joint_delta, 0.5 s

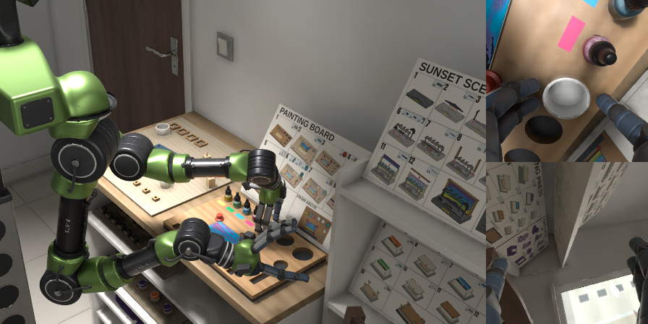R joints 46 -20 141 1 -58 -1, 397 -550 1040, 68 -69 24, -17 17 97, 126, tips 0 -75 146, 12 74 147, -12 74 147. L joints -48 54 44 -37 -84 -109, 589 -254 861, -1 -1 -100, 92 39 -2, 61, tips 0 41 145, 12 -37 146, -12 -38 147. Torso joints 531. Base. Camera -434 -1352 1952, 55 66 -51, 77 -64 1

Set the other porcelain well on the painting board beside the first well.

R499500501499500501500t500500500i500500500m500500500 L527428694510418407499t500498500i500500500m500500500 B500500500
